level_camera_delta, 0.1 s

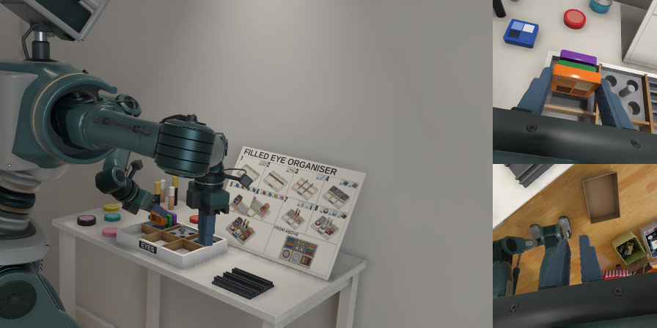R -60 445 1153, 0 100 0, 52 0 -86, 13. L -230 521 1549, 50 58 64, 79 1 -61, 53. Base. Camera 604, 2 23 97, 100 -7 0

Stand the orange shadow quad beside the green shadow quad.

R500500500 L500508500500500500495
